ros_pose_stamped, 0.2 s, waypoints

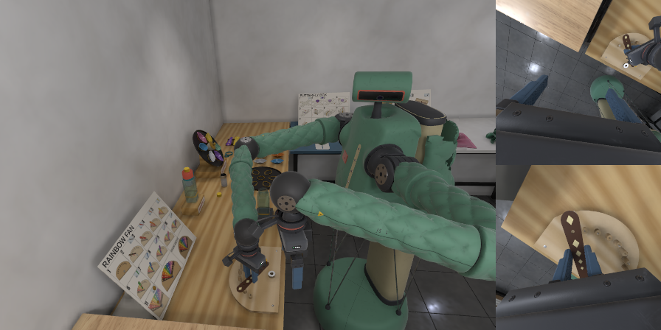R 650 392 92, 0 0 -100, 68 -74 0, 24. L 556 616 382, 0 0 -100, 0 -100 0, 110. Base. Camera 668 1115 934, -5 -88 -47, -99 9 -7
right_pose: {position: {x: 0.6496, y: 0.3923, z: 0.0921}, orientation: {x: 0.932, y: 0.363, z: -0.003, w: 0.000}}
right_gripper: {position: 0.0236}
left_pose: {position: {x: 0.5559, y: 0.6157, z: 0.3819}, orientation: {x: -1.000, y: 0.000, z: 0.001, w: 0.000}}
left_gripper: {position: 0.1100}
base: {forward: 0.0000, left: 0.0000, turn_left: 0.000}

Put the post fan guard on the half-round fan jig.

right_pose: {position: {x: 0.6526, y: 0.4007, z: 0.0793}, orientation: {x: 0.929, y: 0.371, z: 0.001, w: 0.001}}
right_gripper: {position: 0.0200}
left_pose: {position: {x: 0.5559, y: 0.6160, z: 0.3816}, orientation: {x: -1.000, y: 0.000, z: 0.000, w: 0.000}}
base: {forward: 0.0000, left: 0.0001, turn_left: 0.000}
